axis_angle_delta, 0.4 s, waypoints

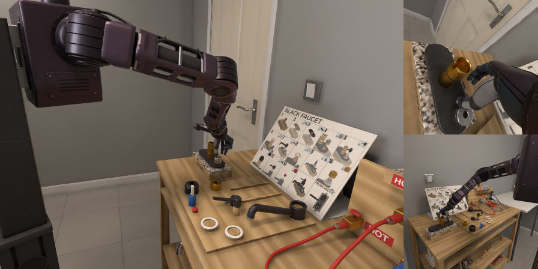R 579 -77 76, 0 0 -100, 95 31 0, 42, tips 19 13 104, 20 68 105, 5 68 105, -8 34 55, -18 32 50. Base. Camera -127 -720 474, 65 70 -31, 74 -67 3

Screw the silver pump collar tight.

position: -0.3 -2.3 -0.1; rotation: -0.73 0.15 0.67 1.0; gripper: 3.9; thumb: -0.9 0.3 0.0; index: 0.0 0.0 0.0; middle: 0.0 0.1 0.0; ring: 0.0 0.0 -0.1; little: 0.1 0.0 0.0
base: 0.0 0.0 0.0
